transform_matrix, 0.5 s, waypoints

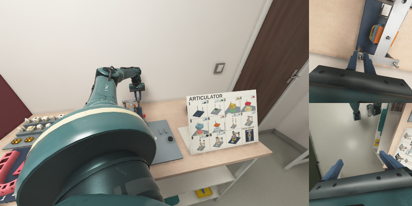R 389 -148 372, 0 0 -100, 0 100 0, 110. L 317 748 108, 0 0 -100, -94 33 -1, 20. Base. Head 60 32. Camera 74 78 511, 42 73 -53, 86 -50 0
right matrix: -1.000 0.000 0.000 0.389 0.000 1.000 0.000 -0.148 0.000 0.000 -1.000 0.372; gripper: 0.110
left matrix: -0.328 -0.945 0.005 0.317 -0.945 0.328 -0.001 0.748 0.000 -0.005 -1.000 0.108; gripper: 0.020
base: 0.000 0.000 0.000
head: 1.044 0.564

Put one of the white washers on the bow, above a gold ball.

left matrix: -0.328 -0.945 0.004 0.318 -0.945 0.328 -0.001 0.748 0.000 -0.004 -1.000 0.107; gripper: 0.015
base: -0.001 0.000 0.000
head: 1.042 0.564
